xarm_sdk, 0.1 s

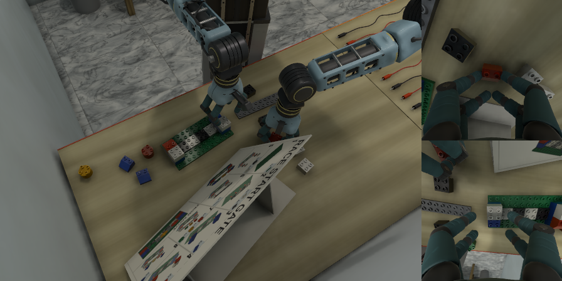R 239 -59 81, 0 0 -100, 56 -83 0, 50, tips 18 -33 131, 19 33 131, -19 33 131, -19 -33 131. L 311 80 25, 12 -7 -99, 46 89 0, 27, tips 19 21 130, 19 -22 131, -19 -8 126, -19 8 126. Base. Camera 715 -125 792, -48 3 -88, 6 100 0
right.set_servo_cartesian([239.2, -58.9, 81.5, 179.9, 0.1, 34.0])
right.set_gripper_position(382)
right.move_thumb(18.1, -33.0, 130.5)
right.move_index(18.6, 33.4, 130.7)
right.move_middle(-18.6, 32.5, 131.2)
right.move_ring(-18.6, -32.8, 130.7)
left.set_servo_cartesian([311.0, 79.6, 25.0, -179.8, 8.2, 152.7])
left.set_gripper_position(204)
left.move_thumb(18.6, 20.6, 130.4)
left.move_index(18.6, -22.5, 130.6)
left.move_middle(-18.6, -8.4, 126.3)
left.move_ring(-18.6, 8.2, 126.4)
base.move(0.0, 0.0, 0.0)

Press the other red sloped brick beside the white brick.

right.set_servo_cartesian([239.2, -59.0, 81.5, 179.9, 0.1, 34.0])
right.set_gripper_position(380)
right.move_thumb(18.1, -32.9, 130.5)
right.move_index(18.6, 33.8, 130.6)
right.move_middle(-18.6, 32.0, 131.0)
right.move_ring(-18.6, -33.1, 130.8)
left.set_servo_cartesian([310.9, 72.3, 25.1, -179.8, 8.2, 152.8])
left.set_gripper_position(90)
left.move_thumb(18.6, 10.3, 127.4)
left.move_index(18.6, -5.0, 125.1)
left.move_middle(-18.6, -5.9, 125.3)
left.move_ring(-18.6, 5.8, 125.3)
